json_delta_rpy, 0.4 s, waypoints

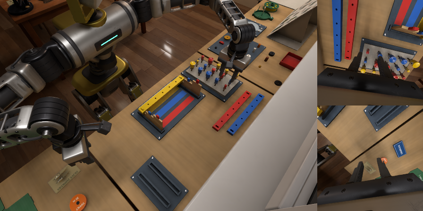R 340 -300 1023, 0 0 -100, 90 -44 0, 40. L 465 315 930, 2 0 -100, -100 4 -2, 46. Base. Camera 618 -288 1527, -38 40 -83, 75 67 -2

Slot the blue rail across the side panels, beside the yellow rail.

{"right": {"position": {"x": -0.1, "y": 0.0, "z": 0.0}}, "left": {"position": {"x": 146.1, "y": -19.3, "z": -73.5}, "rotation": {"roll": 0.0, "pitch": -2.7, "yaw": -0.4}}}
